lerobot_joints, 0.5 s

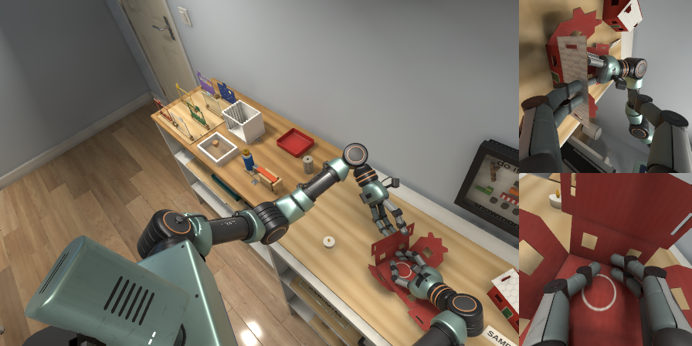R joints 45 -12 37 55 -78 -25, 615 97 28, -1 89 -45, 93 18 33, 13, tips 0 -15 145, 12 15 147, -12 15 147. L joints 42 12 66 71 -103 105, 615 131 154, 1 -87 -50, 1 -50 87, 65, tips 0 42 145, 12 -40 146, -12 -40 146. Torso joints 679. Base. Camera 221 -210 982, 13 66 -74, 91 -38 -18
{"right_j1.pos": 44.7, "right_j2.pos": -12.2, "right_j3.pos": 37.0, "right_j4.pos": 55.3, "right_j5.pos": -78.3, "right_j6.pos": -24.7, "right_grip.pos": 11, "right_thumb_x.pos": 0.0, "right_thumb_y.pos": -15.5, "right_thumb_z.pos": 145.3, "right_index_x.pos": 11.5, "right_index_y.pos": 15.3, "right_index_z.pos": 146.9, "right_middle_x.pos": -11.5, "right_middle_y.pos": 14.7, "right_middle_z.pos": 146.9, "left_j1.pos": 42.5, "left_j2.pos": 11.5, "left_j3.pos": 66.4, "left_j4.pos": 71.3, "left_j5.pos": -103.0, "left_j6.pos": 104.7, "left_grip.pos": 51, "left_thumb_x.pos": 0.0, "left_thumb_y.pos": 41.5, "left_thumb_z.pos": 145.5, "left_index_x.pos": 11.5, "left_index_y.pos": -40.5, "left_index_z.pos": 146.5, "left_middle_x.pos": -11.5, "left_middle_y.pos": -40.4, "left_middle_z.pos": 146.5, "t1.pos": 679.2, "forward.pos": 0.0, "left.pos": 0.0, "turn_left.pos": 0.0}

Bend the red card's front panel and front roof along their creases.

{"right_j1.pos": 44.7, "right_j2.pos": -12.2, "right_j3.pos": 36.8, "right_j4.pos": 55.0, "right_j5.pos": -78.2, "right_j6.pos": -24.9, "right_grip.pos": 13, "right_thumb_x.pos": 0.0, "right_thumb_y.pos": -17.3, "right_thumb_z.pos": 146.1, "right_index_x.pos": 11.5, "right_index_y.pos": 15.0, "right_index_z.pos": 147.0, "right_middle_x.pos": -11.5, "right_middle_y.pos": 15.0, "right_middle_z.pos": 147.0, "left_j1.pos": 41.7, "left_j2.pos": 5.3, "left_j3.pos": 68.0, "left_j4.pos": 66.1, "left_j5.pos": -100.9, "left_j6.pos": 106.5, "left_grip.pos": 51, "left_thumb_x.pos": 0.0, "left_thumb_y.pos": 41.0, "left_thumb_z.pos": 145.0, "left_index_x.pos": 11.5, "left_index_y.pos": -40.5, "left_index_z.pos": 146.6, "left_middle_x.pos": -11.5, "left_middle_y.pos": -40.6, "left_middle_z.pos": 146.0, "t1.pos": 679.1, "forward.pos": 0.0, "left.pos": 0.1, "turn_left.pos": 0.0}
